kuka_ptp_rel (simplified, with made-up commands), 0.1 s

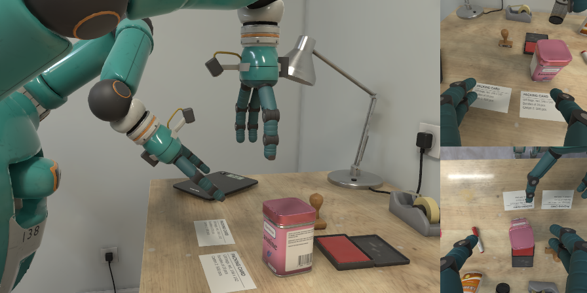R joints 135 56 -94 74 119 -97 -46, 546 -152 1122, -1 0 -100, -4 100 0, 109, tips 0 -64 146, 12 63 147, -12 63 147. L joints 143 28 -101 113 -106 81 33, 478 -47 1022, 72 11 -69, 13 -99 -3, 113, tips 0 66 146, 12 -65 146, -12 -65 146. Torso joints 433. Camera 397 -701 1234, 15 97 -21, 99 -16 0

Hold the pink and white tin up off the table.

R: PTP_REL {A1 -0.37, A2 -1.32, A3 0.08, A4 -1.96, A5 -0.22, A6 -0.13, A7 -0.65}
R: GRIP(109.9)
L: PTP_REL {A1 -1.11, A2 -4.91, A3 -1.60, A4 -4.09, A5 -3.30, A6 1.06, A7 2.31}
L: GRIP(113.3)
